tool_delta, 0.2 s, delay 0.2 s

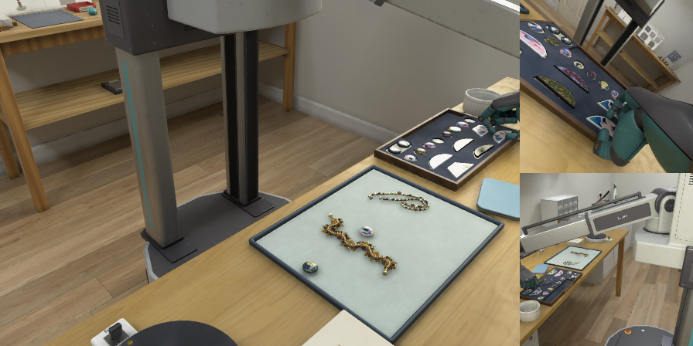R 554 470 907, 0 100 0, -69 0 73, 4, tips 17 30 104, 19 65 105, 7 33 70, -7 29 64, -17 31 57. Base. Camera 1234, 0 53 85, 100 0 0

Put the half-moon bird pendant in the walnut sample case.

R500503500500500500503t500498500i500501500m500500500r500500500l500500501 B500500500
